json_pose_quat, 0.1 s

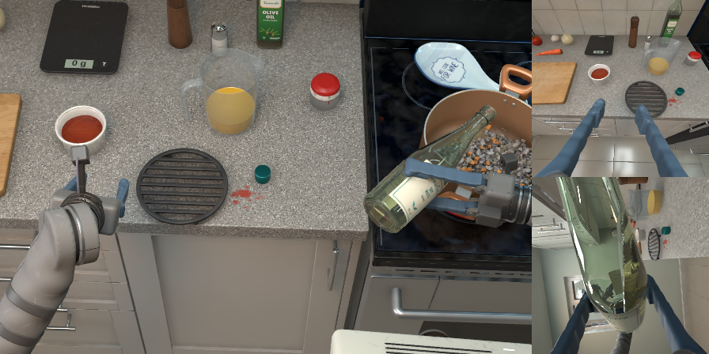R 541 -75 213, 25 97 -4, 5 -5 -100, 78. L 513 440 233, 76 0 -64, -11 -99 -13, 53. Camera -270 186 1394, 57 -1 -82, 0 -100 2
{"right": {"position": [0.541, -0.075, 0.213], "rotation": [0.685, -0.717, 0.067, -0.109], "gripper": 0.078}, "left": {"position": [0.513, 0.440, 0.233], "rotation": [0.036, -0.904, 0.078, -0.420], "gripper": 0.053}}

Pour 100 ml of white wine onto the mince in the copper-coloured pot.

{"right": {"position": [0.541, -0.075, 0.215], "rotation": [0.685, -0.718, 0.065, -0.110], "gripper": 0.068}}
